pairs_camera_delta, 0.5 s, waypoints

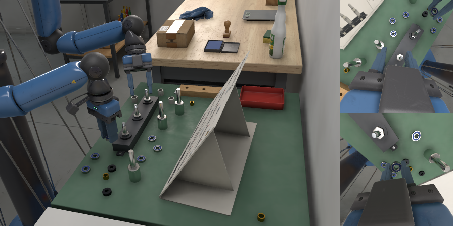R -180 67 988, 7 84 53, 74 31 -60, 26. L -96 -73 1117, 13 99 -4, -99 13 -7, 50. Base. Camera 669, -7 -84 -54

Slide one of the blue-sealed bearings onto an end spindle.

R: position x=+30 y=-50 z=+54 rotation rx=+0.6 ry=+0.8 rz=+1.0 grip=-26 | L: position x=+0 y=+0 z=+0 | base forward=+0 left=+0 turn_left=+0.0
